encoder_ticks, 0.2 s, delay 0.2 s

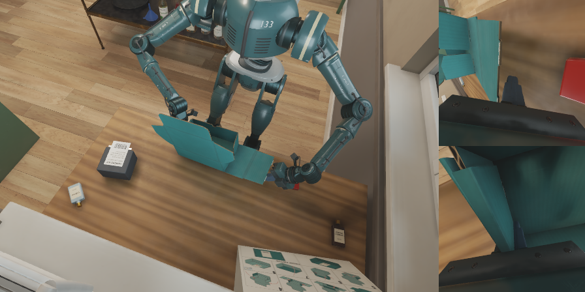R joints 61 38 -92 99 53 -59 70, 469 -115 759, 27 18 -95, 0 98 19, 9. L joints 33 58 -52 81 110 -60 -5, 458 276 779, 11 -68 -72, 10 73 -67, 0. Torso joints 392. Base. Camera 919 253 1722, -47 -19 -86, -45 89 4
2743,2481,1004,3171,2650,1380,2847,9,2421,2706,1462,2969,3305,1366,1986,0,392,0,0,2048

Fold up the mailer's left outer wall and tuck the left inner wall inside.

2758,2431,981,3164,2595,1289,2885,4,2468,2723,1440,3094,3219,1383,2157,0,392,0,0,2048
